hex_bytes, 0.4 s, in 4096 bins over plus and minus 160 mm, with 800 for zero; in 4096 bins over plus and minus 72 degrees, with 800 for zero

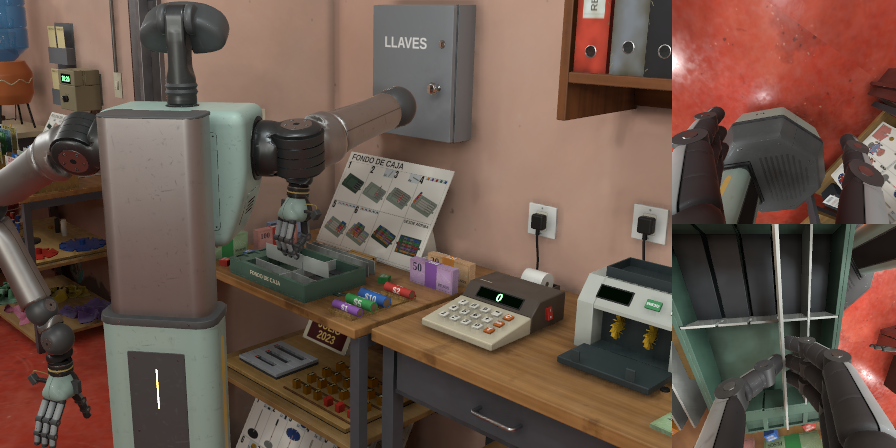R -115 635 2049, -9 99 -7, -72 -12 -68, 0, tips 0 -8 144, 23 7 146, 0 7 146, -23 6 146. L -669 1010 1803, 0 100 0, 39 0 92, 126, tips 0 76 145, 23 -74 147, 0 -74 147, -23 -74 147. Base. Camera 1518, 0 26 96, 100 0 0

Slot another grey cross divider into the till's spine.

8037FE83E800800800FFF800800800800800800800800800800800800800800800800800800000800800800800800800800800800800800800800800800
